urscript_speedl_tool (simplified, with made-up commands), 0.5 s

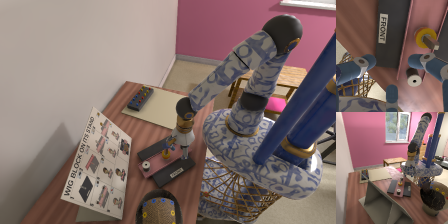R 70 676 435, -1 100 0, -20 0 98, 49, tips 0 -32 147, 28 16 147, -28 16 147. Base. Camera 823, 2 71 70, 100 -2 0

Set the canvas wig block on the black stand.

speedl(in_tool([0.104, -0.149, -0.135, 0.00, -0.02, -1.03]), a=5)
rq_move(167)
set_thumb([0.000, 0.000, 0.000])
set_index([0.000, 0.000, 0.000])
set_middle([0.000, 0.000, 0.000])
set_base([0.000, 0.000, 0.000])
